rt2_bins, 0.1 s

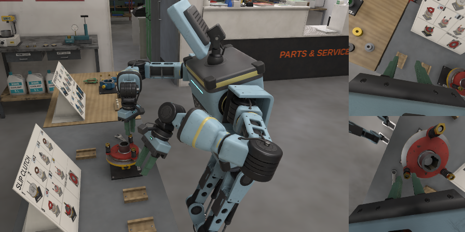R 423 -63 162, 0 0 -100, 71 71 0, 26. L 427 360 254, 51 11 -86, 20 -98 0, 45. Base. Camera 536 1187 855, -23 -87 -44, -97 24 2

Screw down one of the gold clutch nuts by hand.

0 128 128 125 128 128 130 194 128 128 128 128 128 128 151 128 128 128
